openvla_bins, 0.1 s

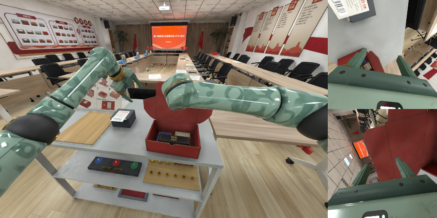R 73 -77 469, 16 -18 97, -8 98 20, 75. L -150 -86 571, 34 46 82, 47 -84 27, 86. Base. Head 4 31. Camera 463, 0 -86 -51

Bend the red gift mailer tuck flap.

131 124 139 128 130 129 174 128 128 128 128 128 128 200 128 128 128 128 128
